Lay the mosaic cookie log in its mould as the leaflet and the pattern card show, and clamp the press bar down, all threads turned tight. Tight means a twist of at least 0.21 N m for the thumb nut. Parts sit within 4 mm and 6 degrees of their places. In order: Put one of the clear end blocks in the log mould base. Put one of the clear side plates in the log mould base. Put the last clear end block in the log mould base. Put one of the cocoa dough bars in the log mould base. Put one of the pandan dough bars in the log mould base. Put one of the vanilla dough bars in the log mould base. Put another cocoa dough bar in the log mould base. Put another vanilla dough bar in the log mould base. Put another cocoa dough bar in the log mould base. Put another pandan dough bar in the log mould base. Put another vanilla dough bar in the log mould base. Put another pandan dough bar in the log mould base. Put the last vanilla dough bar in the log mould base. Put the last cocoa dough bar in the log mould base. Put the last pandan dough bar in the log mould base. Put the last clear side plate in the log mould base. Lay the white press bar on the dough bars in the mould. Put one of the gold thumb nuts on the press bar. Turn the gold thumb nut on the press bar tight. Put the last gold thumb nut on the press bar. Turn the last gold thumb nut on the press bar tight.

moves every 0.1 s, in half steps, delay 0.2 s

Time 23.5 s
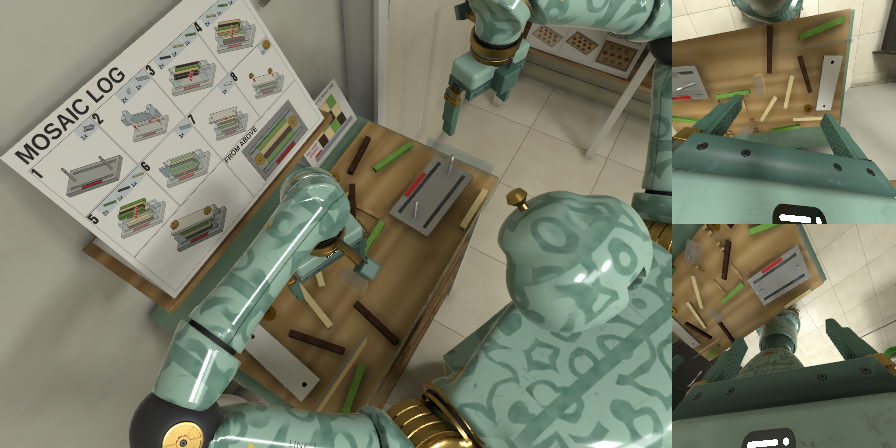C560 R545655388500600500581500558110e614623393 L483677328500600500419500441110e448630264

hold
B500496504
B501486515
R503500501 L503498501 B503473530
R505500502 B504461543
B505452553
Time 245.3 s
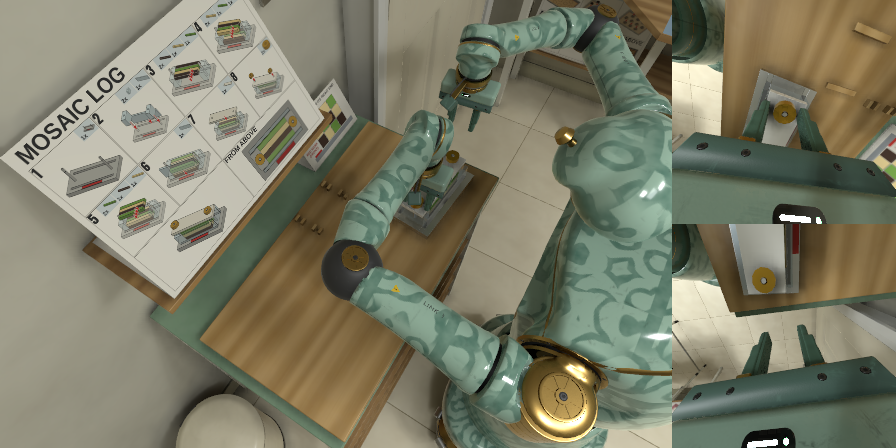C560 R552710430500600500411500545037e617673458 L525719386499600499411500545039e492661322

L502500499500502500480
hold
hold
hold
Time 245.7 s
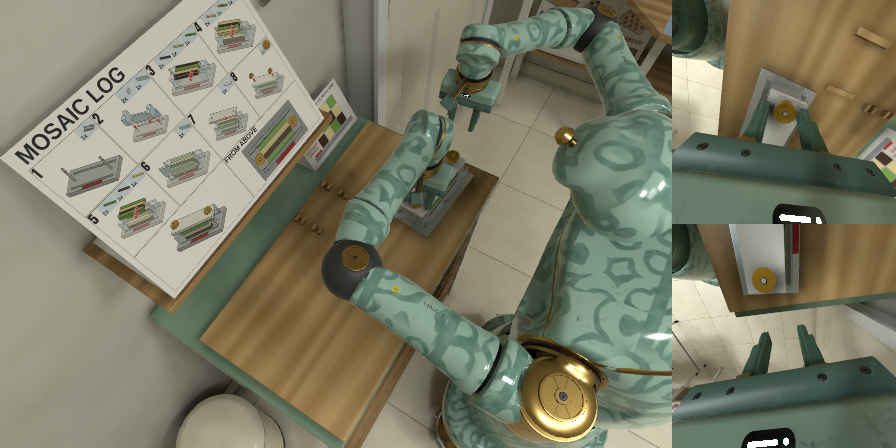C560 R552710430500600500411500545037e617673458 L526719386499600499410499544039e493661322

L501498497500508500500
L501498497499548498500
L501498497499592498490
L501498497499614498500
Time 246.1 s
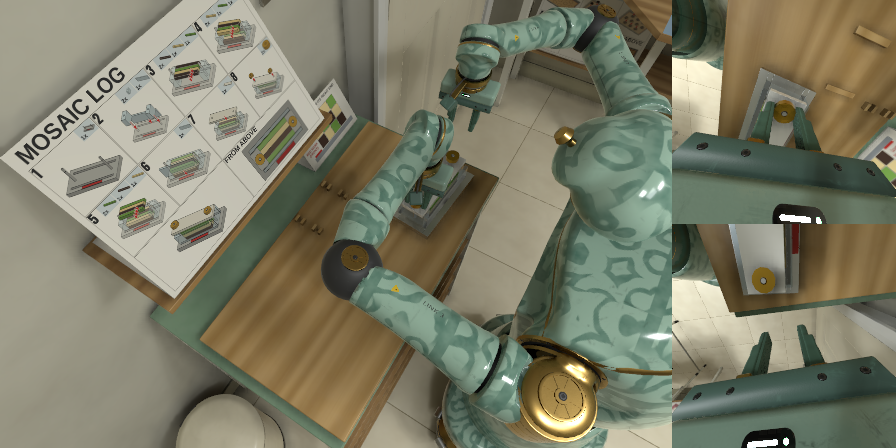C560 R552710430500600500411500545037e617673458 L525719386499600499413499550027e493661322

L502500499497616499500
L502500499497618499500
L500500500497618499500
L500498500497618499500
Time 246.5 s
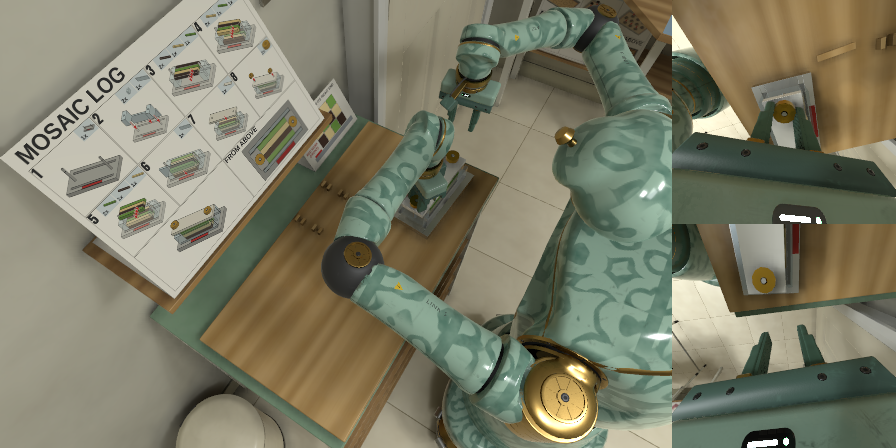C560 R552710430500600500411500545037e617673458 L526719386499600500467500594027e493657321

L500498500497618499500
L501500502497618499500
L501500502497618499500
L501500504497618499500
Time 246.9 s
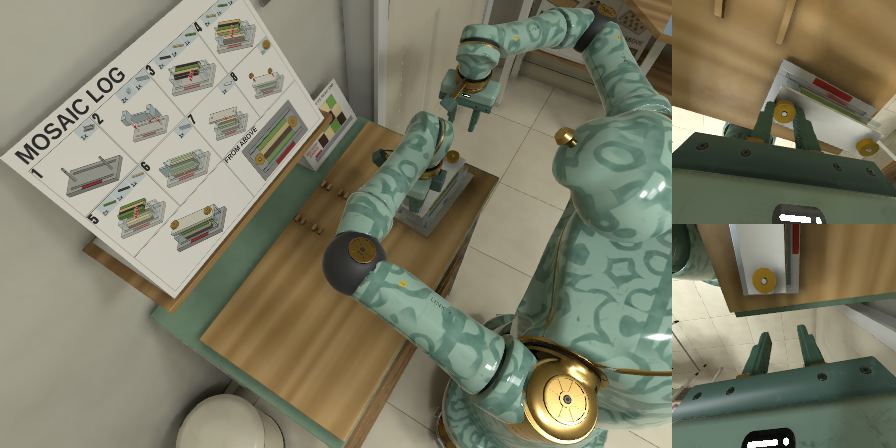C560 R552710430500600500411500545037e617673458 L526719386499600500551501586027e494654321

L501500504499618498500
L501500504500618500500
L503500503499618498500
L504500505499618498500
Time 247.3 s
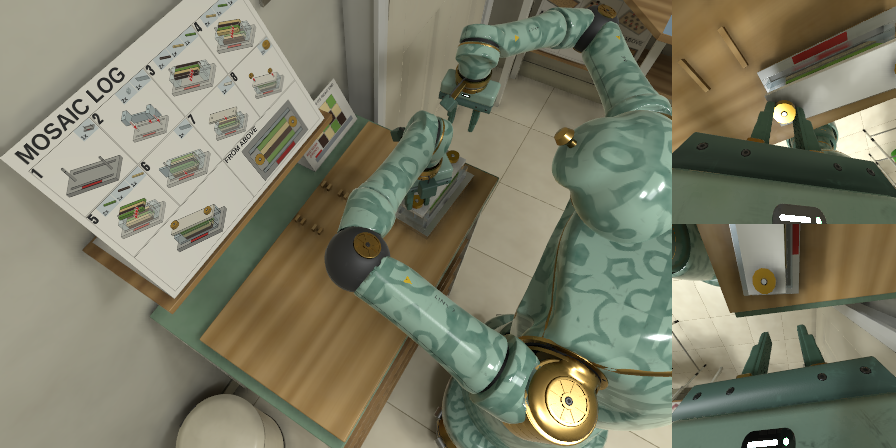C560 R552710430500600500411500545037e617673458 L525719385499600499599501517027e495651321

L506500504499618498500
L506500504499618496500
L506500504499618496500
L507500502499618496500
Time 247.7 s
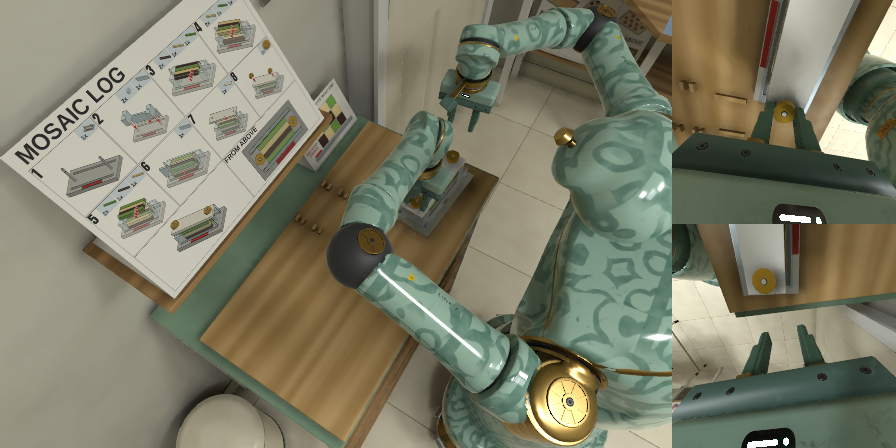C560 R552710430500600500411500545037e617673458 L525719386498600499570501428027e496648322

L507500502499612496500
L507498502499574498500
L504498500499530498490
hold
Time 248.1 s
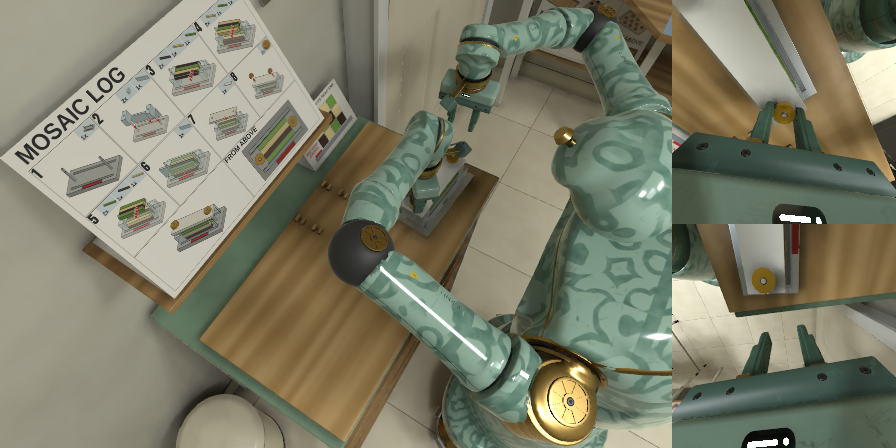C560 R552710430500600500411500545037e617673458 L525719386499600499497499400029e497647322

hold
hold
hold
L501498502500502500531
hold
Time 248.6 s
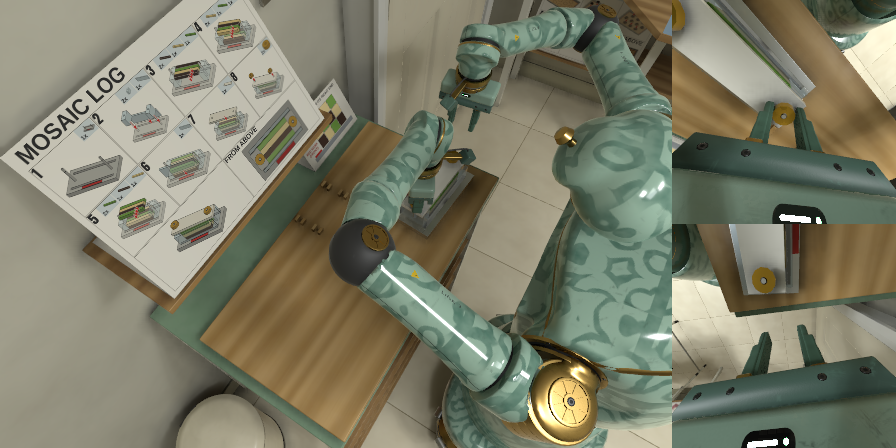C560 R552710430500600500411500545037e617673458 L525719386499600499492499400029e497647322

L502500499
L501500497
R505484507 L501494497
R515460522 L500482500
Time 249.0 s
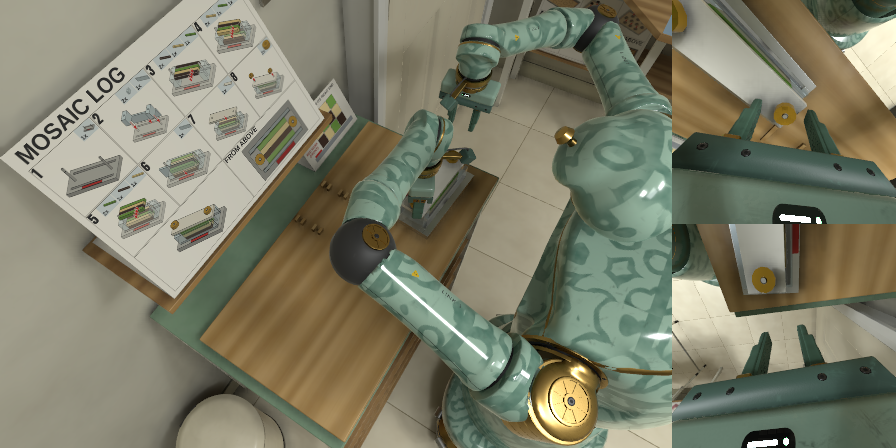C560 R552710430500600500411500545037e617673458 L526719386499600499491499400060e497647322

R520444531 L500458494
R521446528 L496430484
R517454523 L489416466
R513464519 L480414441
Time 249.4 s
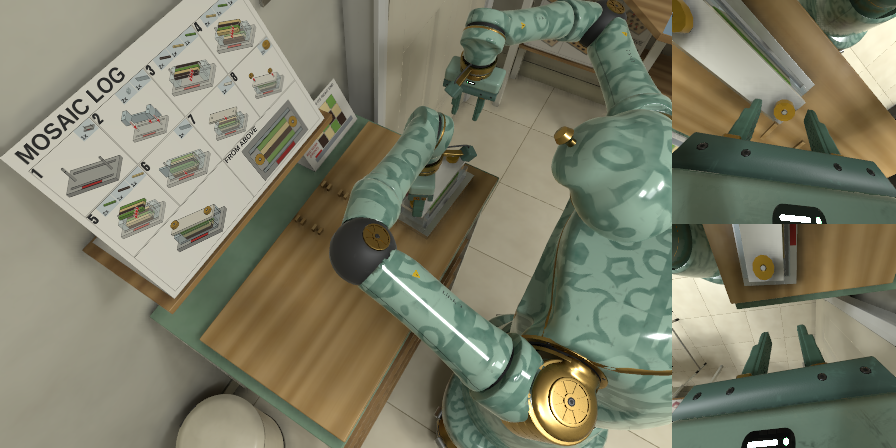C560 R555703434499600500411499545037e620669458 L525715386499600499491499400060e497644321

R509474512 L476428428
R504488505 L476448430
L482478447
L491508469498502501500
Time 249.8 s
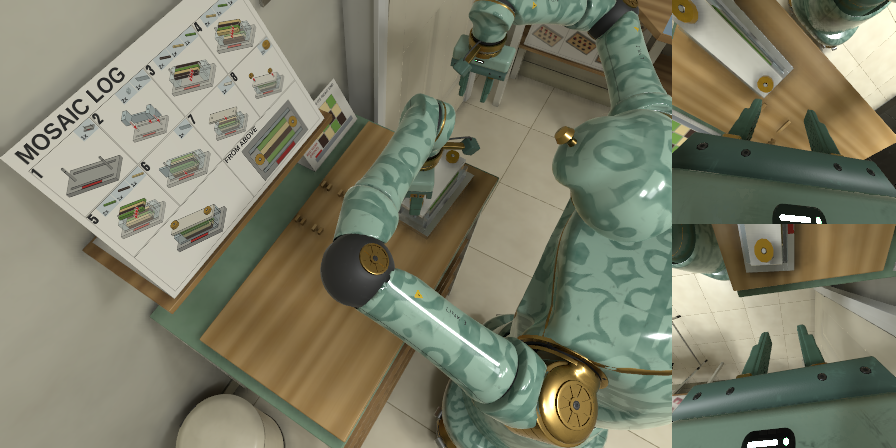C560 R558695438499600500411499545037e623665458 L521697373499600500491500400060e494633304

L496520489
hold
L501502497
hold
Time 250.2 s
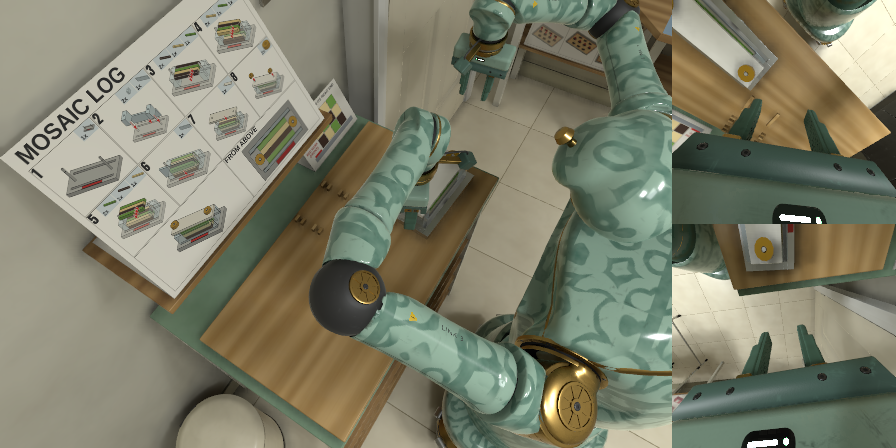C560 R558695438500600500411500545037e623665458 L519697368499600499490499401060e492633301

hold
hold
hold
hold
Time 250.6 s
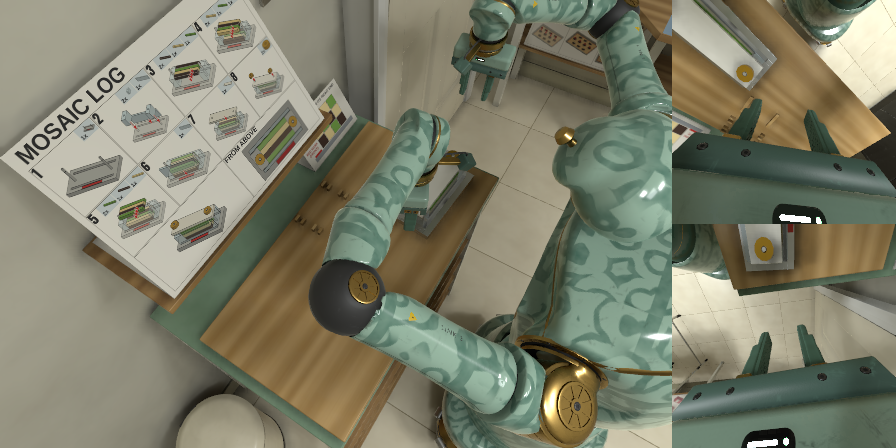C560 R558695438500600500411500545037e623665458 L519697368499600499490499401060e492634301

hold
hold
hold
hold
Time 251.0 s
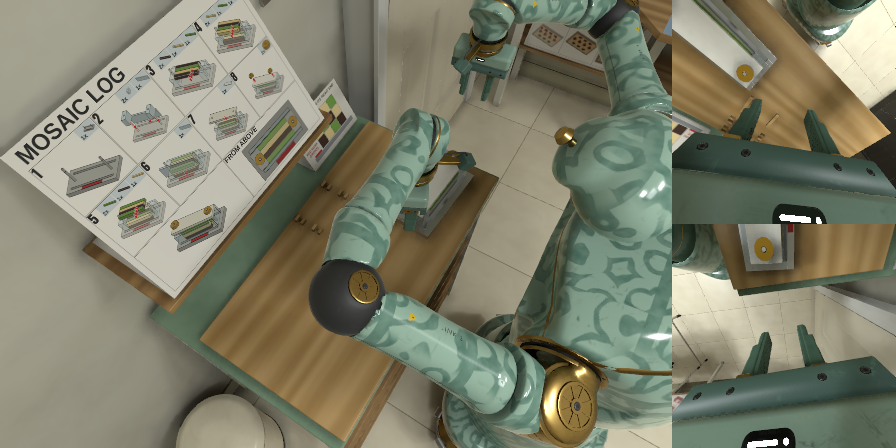C560 R558695438500600500411500545037e623665458 L519697368499600499490499401060e492634301

hold
hold
hold
hold
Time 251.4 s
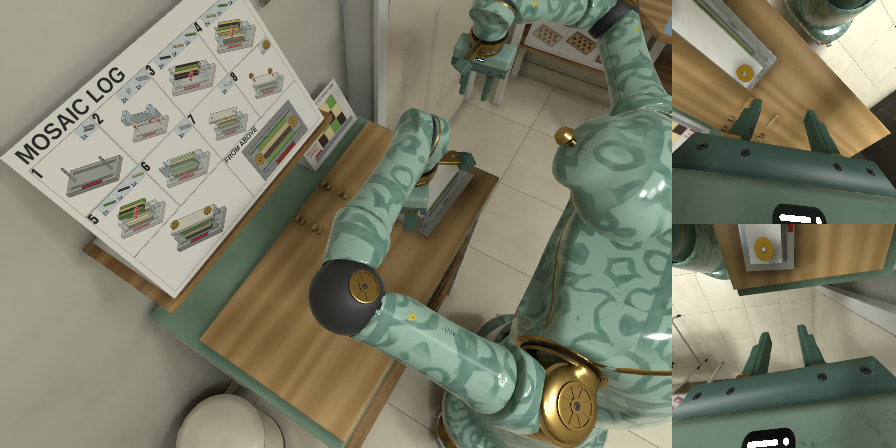C560 R558695438500600500411500545037e623665458 L519697368499600499490499401060e492634301

done
